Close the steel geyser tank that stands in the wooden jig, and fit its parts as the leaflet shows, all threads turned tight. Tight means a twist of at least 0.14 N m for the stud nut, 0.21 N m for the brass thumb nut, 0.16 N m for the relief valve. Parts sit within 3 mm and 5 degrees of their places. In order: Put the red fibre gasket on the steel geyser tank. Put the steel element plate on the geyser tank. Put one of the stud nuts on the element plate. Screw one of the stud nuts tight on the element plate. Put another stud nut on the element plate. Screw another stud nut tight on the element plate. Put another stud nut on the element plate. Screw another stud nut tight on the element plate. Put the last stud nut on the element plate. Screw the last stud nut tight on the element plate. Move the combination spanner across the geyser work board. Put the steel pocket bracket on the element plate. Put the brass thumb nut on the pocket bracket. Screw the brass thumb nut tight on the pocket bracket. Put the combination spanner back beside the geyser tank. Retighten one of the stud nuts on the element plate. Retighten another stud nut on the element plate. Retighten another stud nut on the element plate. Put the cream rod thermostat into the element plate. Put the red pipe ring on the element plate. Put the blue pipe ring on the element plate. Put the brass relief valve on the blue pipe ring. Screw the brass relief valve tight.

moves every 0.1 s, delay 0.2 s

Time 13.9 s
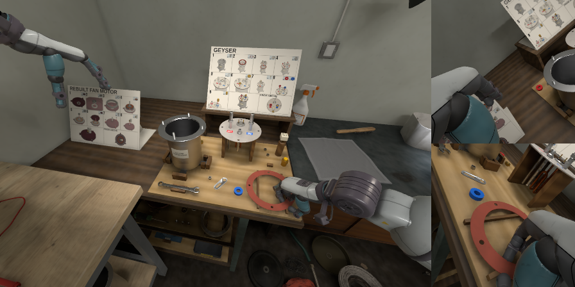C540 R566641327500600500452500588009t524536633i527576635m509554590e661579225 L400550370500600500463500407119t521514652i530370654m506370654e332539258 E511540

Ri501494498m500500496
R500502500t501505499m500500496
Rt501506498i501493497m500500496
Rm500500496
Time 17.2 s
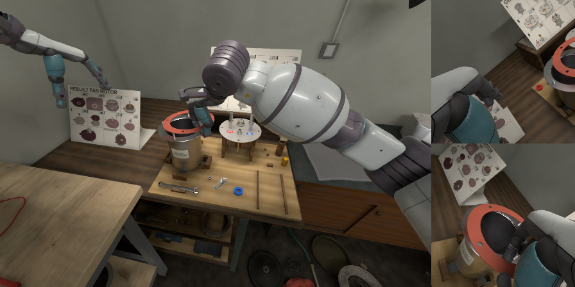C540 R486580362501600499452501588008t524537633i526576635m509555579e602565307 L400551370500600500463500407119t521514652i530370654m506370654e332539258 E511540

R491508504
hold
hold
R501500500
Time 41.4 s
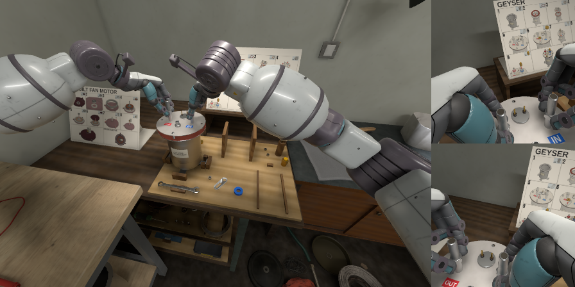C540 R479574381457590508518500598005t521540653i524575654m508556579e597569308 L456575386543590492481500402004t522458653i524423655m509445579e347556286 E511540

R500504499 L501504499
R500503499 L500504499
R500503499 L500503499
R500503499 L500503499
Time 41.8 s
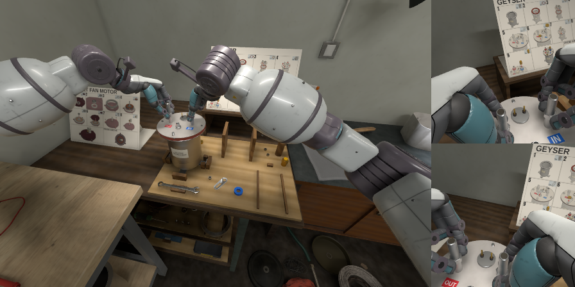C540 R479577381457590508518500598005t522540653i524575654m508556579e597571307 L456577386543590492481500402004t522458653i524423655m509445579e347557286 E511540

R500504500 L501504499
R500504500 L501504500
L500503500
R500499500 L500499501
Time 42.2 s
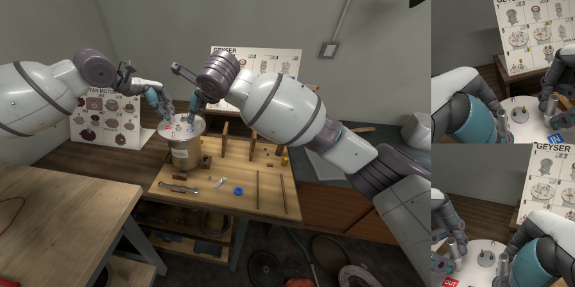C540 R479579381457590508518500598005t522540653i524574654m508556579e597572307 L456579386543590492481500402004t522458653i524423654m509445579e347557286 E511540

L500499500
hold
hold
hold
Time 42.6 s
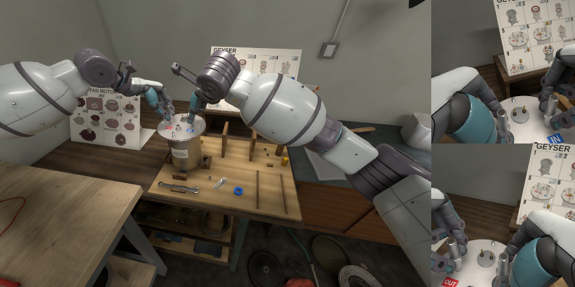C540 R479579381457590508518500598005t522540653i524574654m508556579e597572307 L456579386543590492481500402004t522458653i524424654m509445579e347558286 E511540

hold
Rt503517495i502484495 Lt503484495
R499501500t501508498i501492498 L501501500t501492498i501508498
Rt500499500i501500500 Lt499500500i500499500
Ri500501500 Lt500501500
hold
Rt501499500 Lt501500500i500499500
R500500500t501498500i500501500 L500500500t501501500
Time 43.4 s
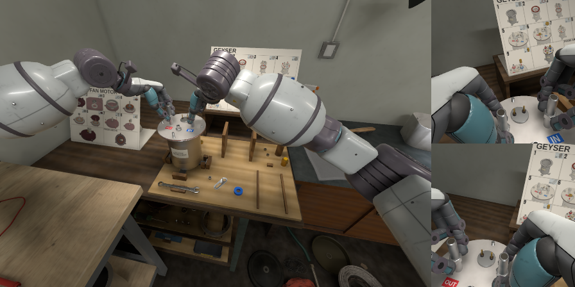C540 R479579381457590508518500598008t522538653i524577655m508556579e597572307 L456579386543590492481500402007t522460653i524422655m509445579e347558286 E511540

Rt500495500i499505500m500500501 Lt500506500i499495500m500500501
Rt500492500i499511499m500498505 Lt499512500i498491500m500501507
Rt499492500i498510500m500496507 Li498491500m500502509
Rm500500507 Li499495500m500501509
Rm500501508 Lt500502500m500500507
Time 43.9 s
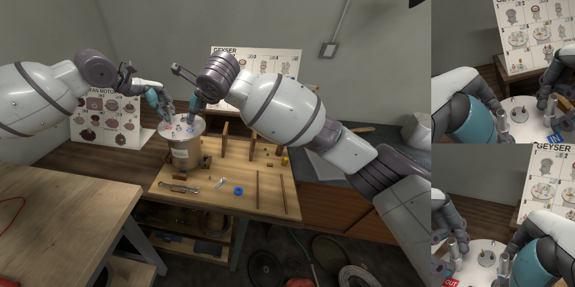C540 R479579381457590508518500598015t522533653i523582655m508555581e597572307 L456579386543590492481500402015t522466653i523417655m509445581e347558286 E511540

Rm500500504 Lm500500503
Rm500500504 Lm500499502
Lm500499502
Rm500501502
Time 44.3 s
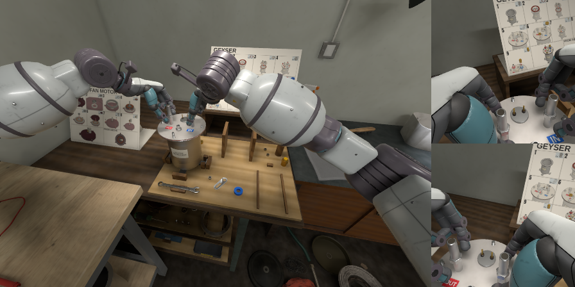C540 R479579381457590508518500598023t521528653i522588655m509554591e597572307 L456579386543590492481500402024t521473653i522411655m509446591e347558286 E511540

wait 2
R504490499500500496500 L496490501501500504500
R508479498499500491500 L491479501501500508500
R513468496498500487500 L486469501502499512500
R517466493497500485500 L481466500503499515500
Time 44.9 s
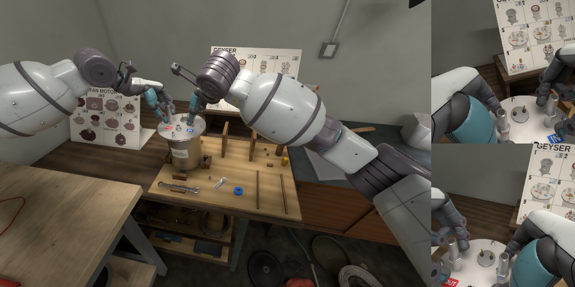C540 R481576381460591508518499598023t521528653i522588655m509554592e597567309 L455576386540591492481500402024t521473653i522411655m509446593e348556287 E511540

R522465490496500484500 L477465499503500517500
R524469488496500484500 L474469498503500517500
R523474488497500485500 L474474497503499515500
R521480488497499487500e508456498 L475479497502499513500
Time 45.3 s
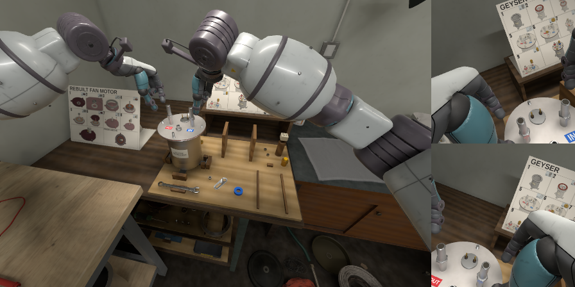C540 R489563378481598504518500598023t521528653i522588655m509554592e596550312 L445563386520598496482500402024t521473653i522411655m509446593e350550291 E511540

R518484490498499490500e511452495 L479484497502500510500
R515486493499500492500e510458494 L484488497501500508500
R508493496499500495500e503476497 L491494498
R502498499499500498500e501492499 L497498501500500502500
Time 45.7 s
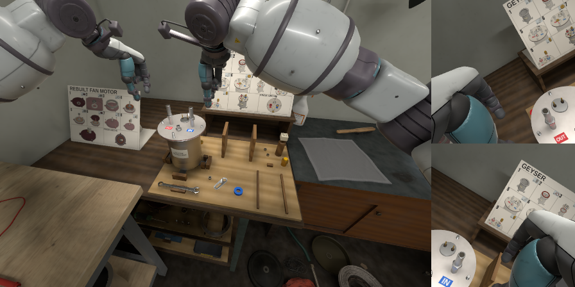C540 R498555374496600501517499598023t521528653i522588655m509554592e599536311 L436555385504600500482500402024t521473653i522411655m509446593e349547291 E511540

R500501501e500499500
hold
hold
hold
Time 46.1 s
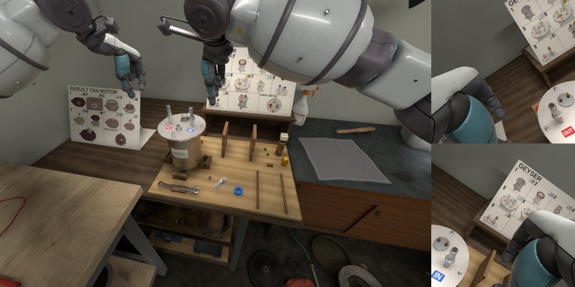C540 R500554372501600500518500598023t521528653i522588655m509554592e601530310 L433554385500600500482500402024t521473653i522411655m509446593e349546291 E511540

L500499499
R499500499 L500499499
hold
hold
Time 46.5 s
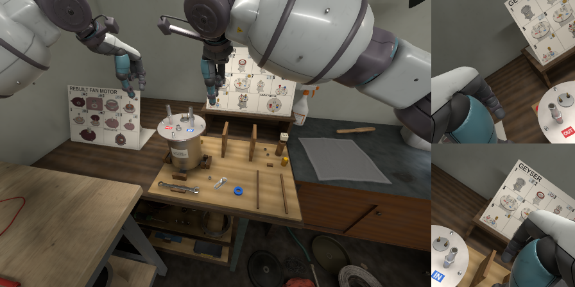C540 R500553373500600500518500598023t521528653i522588655m509554592e600530310 L433553385500600500482500402024t521473653i522411655m509446593e349546291 E511540

hold
Rt500498500i500502500
Rt500490502i499512502
Rt500476502i499522501
Rt501470500i500533498
Rt501471497
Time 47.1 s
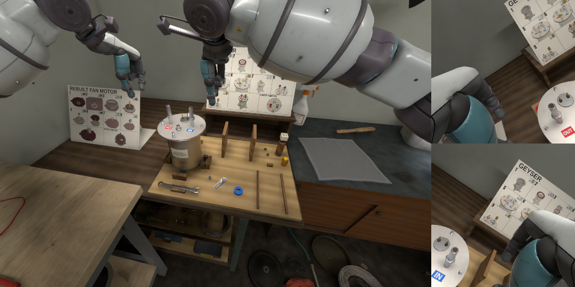C540 R500553372500600500518500598029t521525654i522593656m509555592e600530310 L433553385500600500482500402024t521473653i522411655m509446593e349546291 E511540

Rt500481497i500516497
Ri500507498
hold
Rt500499500
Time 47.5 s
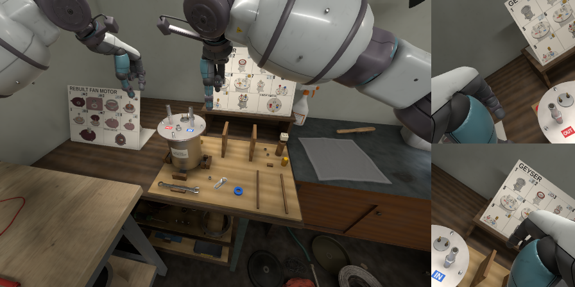C540 R500553372500600500518500598083t522488652i521628653m509555592e600530310 L433553385500600500482500402024t521473653i522411655m509446593e349546291 E511540

hold
Lt500505501i499493501
Lt500518502i499480502
Lt500529501i499467500
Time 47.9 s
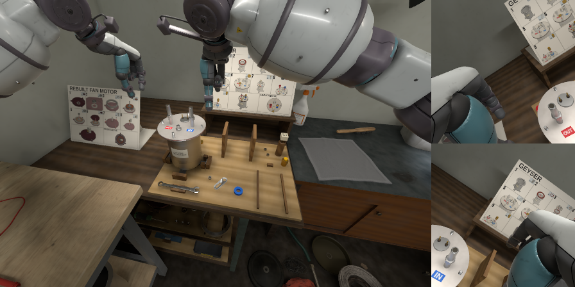C540 R500553372500600500518500598084t521486652i522626654m509555592e600530310 L433553385500600500482500402026t521474654i522410655m509446593e349546291 E511540

Lt500530499i500469497
Lt500522497
Lt500513497i500492498
hold
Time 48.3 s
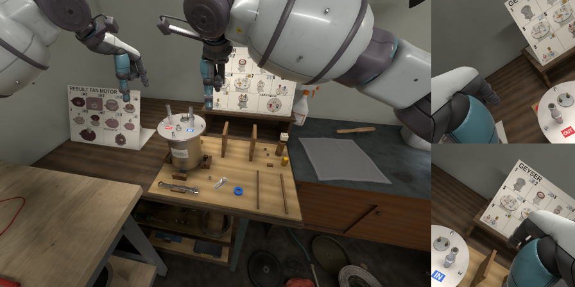C540 R500553372500600500518500598084t521486652i522626654m509555592e600530310 L433553385500600500482500402078t521507654i521373654m509445593e349546291 E511540

hold
hold
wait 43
R500513497500501500500t500503501i500498501 L489499496500502500500t500494501i500502500
R499528494500502500500t500506502i500495501 L476497491500504500500t500491501i500505501e484494477
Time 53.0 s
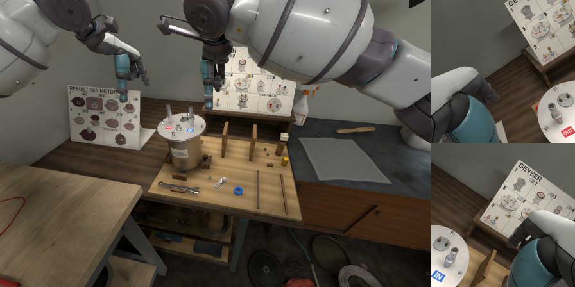C540 R500553372500600500518500598084t521486652i522626654m509555592e600530310 L433553385500600500482500402085t521514652i521372653m509445593e349546291 E511540

R498542490500503500500t500509501i500492500 L463494486500506500500t500489501i500507501e478490466
R497548488500504500500t500511501i500491500 L456492483500507500500t500490500i500506499
R498554487500505500500t500511500i500491500 L453493483500508500500t500490500i500505498
R498556488500505500500t500510500i500490500 L454496483500509500500t500490500i500505498
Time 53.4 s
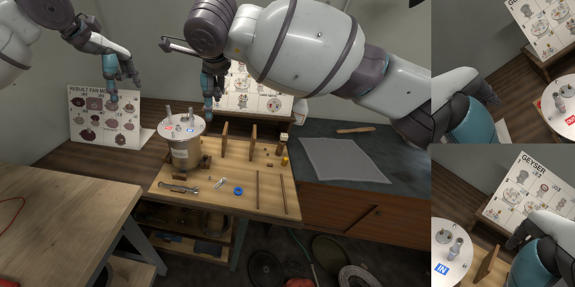C540 R499564370500600500520500598074t522493654i522619655m509555592e601535310 L424552382500600500477500403070t521504653i522382656m509445593e344544283 E511540

R498556488500504500500t500509500i500489498e500533499 L459498485500508500500t500490499i500505499
R498556488499504500500t500509499i500490492e500535498 L465501487499506500500t501490495i500507500
R498556488499505500500t500509494i501491487e499530498 L475506491499504500500t502489487i500510495
R498555488500505500500t501509489i502492484e499512499 L482508494t502489483i501510490
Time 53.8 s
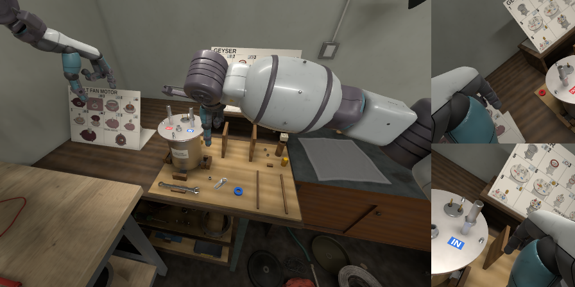C540 R498590364500600500527500596051t522507654i522603653m509555592e602552309 L404550374499600501465500406051t521489653i522390654m509445593e334540262 E511540

R498555488500505500500t502509485i503492489e499512499 L491508497t501493486i502509485
R499552489500505500500t502507487i502491494e498519498 Lt501494492i503508486
R499548490500504500500t501507491i501490499 Lt500493497i502509491
R499541493t500508495i500495499 Lt500496499i501509497
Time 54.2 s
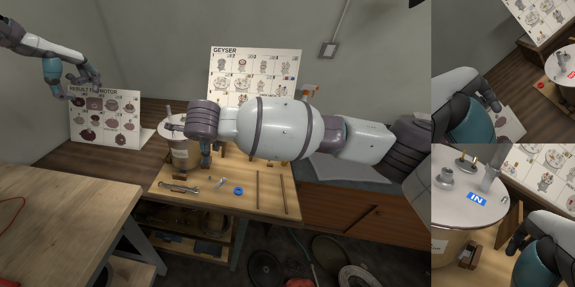C540 R498613359500600500534500594032t524520640i525591636m509555592e601559309 L397553371500600500462500407031t524476635i523405641m509445593e332539257 E511540

R499532495500501500500t500510498i501495500 Lt500497500i500503500
R499525496t500508499i500496500 Lt500496500i500504500
R499514498t500503500 Lt500502500i500504499
Rt500501500 Lt500499499i501507498m500500497
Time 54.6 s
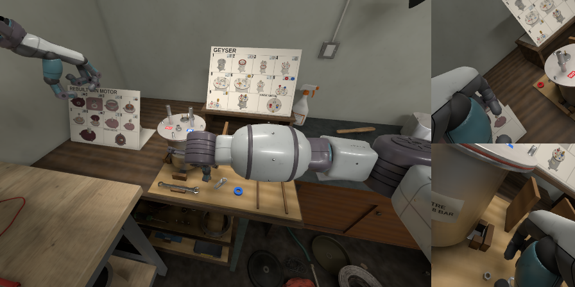C540 R497629356500600500537500593017t524531633i526583635m509555592e600567307 L397553371499600500462500407021t524471633i525413635m509445593e332539257 E511540

Rt500501500 Lt500499500i500501500m499500500
Rt500503500 Lt500499500i500500501m500500501
Rt500501499i500497499 Lt501496499i501503499m500500499
Rt500501500i500499500 Lt500498500i500499500m500500501
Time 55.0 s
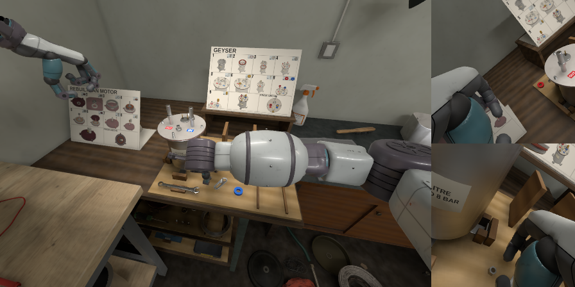C540 R497632355500600500537500593014t524534633i526580635m509555592e600567307 L397553371499600500462500407017t524469633i526419634m508445591e332539257 E511540

Rt500501500i500499500 Lm500500501
R501500501i500501500 L500501501i499497501
Ri500501500
hold
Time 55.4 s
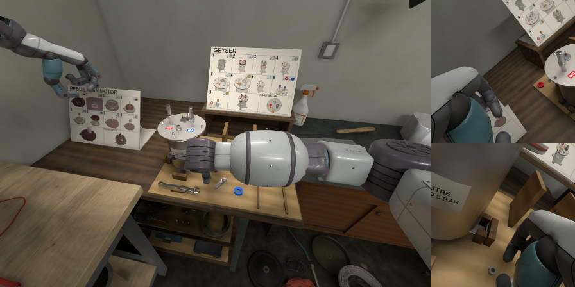C540 R497632355500600500537500593011t524535633i526579635m509555592e600567307 L397553371499600500462500407015t524467633i526418635m508446593e332539257 E511540

hold
R498507503500505500500
R496513505500509500500e486502506
R496517505500508500500e485495508
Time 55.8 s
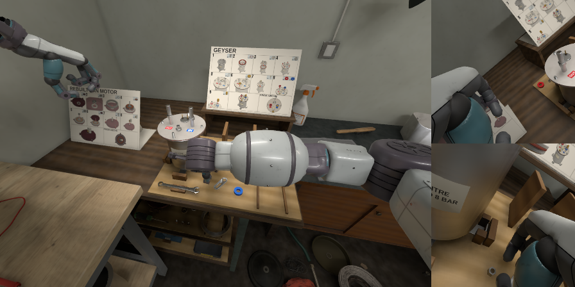C540 R497632356500600500537500593011t524536633i526580635m509555592e600567307 L397553372499600500462500407016t524467633i526417635m508445593e332539257 E511540

R498514504500505500500e489494506
R499509502500503500500
hold
hold
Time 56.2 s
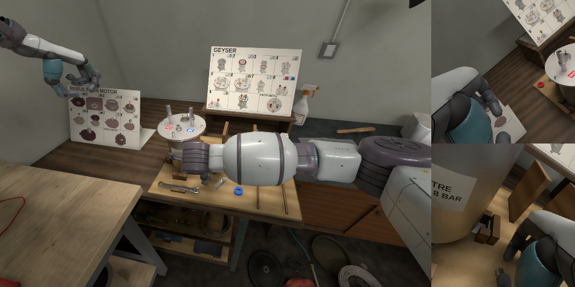C540 R496638358500600500547500588011t524536633i526580635m509555592e595567310 L397553372499600500462500407016t524467633i526417635m508445593e332539257 E511540

hold
R500501500
R501502500
R501504500
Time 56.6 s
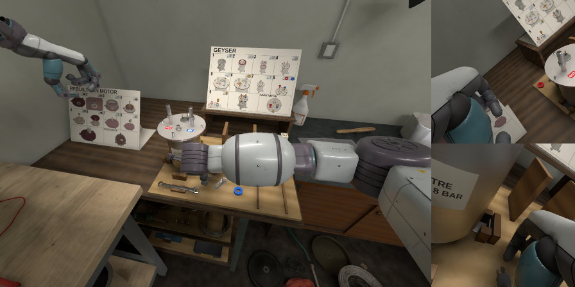C540 R496638358500600500548500588011t524536633i526580635m509555592e595567310 L397553372499600500462500407016t524467633i526417635m508445593e332539257 E511540

R501505500
R500505500
R500504501
R500504501
